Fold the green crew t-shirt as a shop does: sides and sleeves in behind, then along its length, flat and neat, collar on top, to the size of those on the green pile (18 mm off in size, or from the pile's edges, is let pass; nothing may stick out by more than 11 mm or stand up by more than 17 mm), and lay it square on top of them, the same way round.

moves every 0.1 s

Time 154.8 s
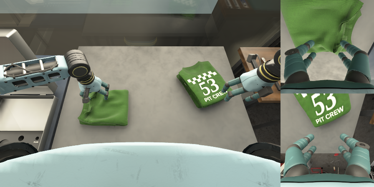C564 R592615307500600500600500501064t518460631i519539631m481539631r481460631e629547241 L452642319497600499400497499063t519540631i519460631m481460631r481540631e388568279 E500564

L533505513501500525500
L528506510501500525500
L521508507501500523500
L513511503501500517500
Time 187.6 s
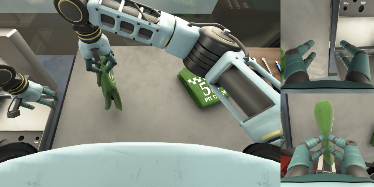C564 R469597324500600500595500531000t519490628i519506627m481509628r481491628e541559306 L407622299492600500400492499063t519540631i519460631m481460631r481540631e374547236 E500564

R517487508500491500500e514483506
R519488509500492500500
R521489510500491500500
R522489511500491500500e517490504
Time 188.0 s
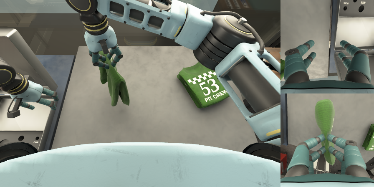C564 R474593328500600500592500540000t519490628i519506627m481509628r481491628e546554308 L407622299492600500400492499063t519540631i519460631m481460631r481540631e374547236 E500564

R524490511500491500500e521487504
R526491511500491500500e521487504
R525493510500492500500
R519495507500494500500
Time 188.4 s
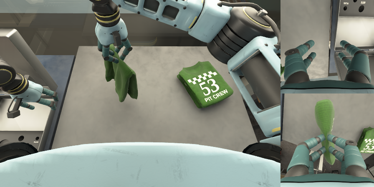C564 R481590332500600500587500549000t519490628i519506627m481509628r481491629e554551309 L407622299492600500400492499063t519540631i519460631m481460631r481540631e374547236 E500564

hold
hold
R502499499
hold
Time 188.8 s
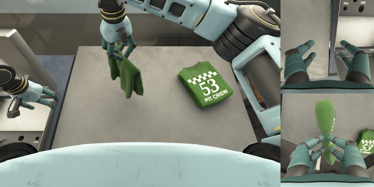C564 R484590333500600500586500551000t519490628i519506627m481509628r481491629e555551310 L407622299492600500400492499063t519540631i519460631m481460631r481540631e374547236 E500564

hold
hold
hold
hold
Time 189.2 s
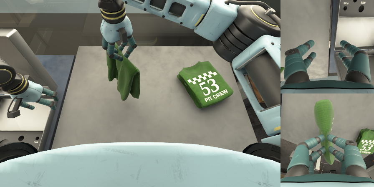C564 R484590333500600500586500551000t519490628i519506627m481509628r481491629e556551310 L407622299492600500400492499063t519540631i519460631m481460631r481540631e374547236 E500564

hold
hold
R502499499
hold
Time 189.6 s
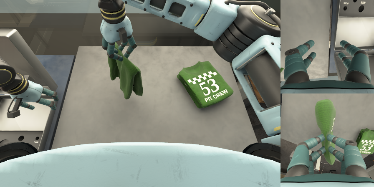C564 R484590333500600500586500551000t519490628i519506627m481509628r481491628e556551310 L407622299492600500400492499063t519540631i519460631m481460631r481540631e374547236 E500564

hold
hold
hold
hold
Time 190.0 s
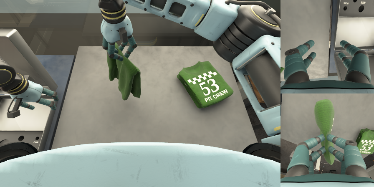C564 R484590333500600500586500551000t519490628i519506627m481509628r481491628e556551310 L407622299492600500400492499063t519540631i519460631m481460631r481540631e374547236 E500564

hold
hold
hold
hold
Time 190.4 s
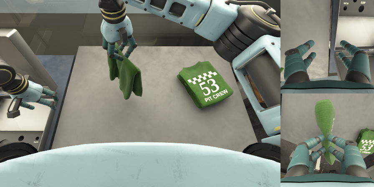C564 R484590333500600500586500551000t519490628i519506627m481509628r481491628e556551310 L407622299492600500400492499063t519540631i519460631m481460631r481540631e374547236 E500564

hold
hold
hold
hold
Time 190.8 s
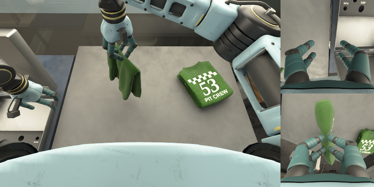C564 R484590333500600500586500551000t519490628i519506627m481509628r481491628e556551310 L407622299492600500400492499063t519540631i519460631m481460631r481540631e374547236 E500564

hold
hold
hold
hold
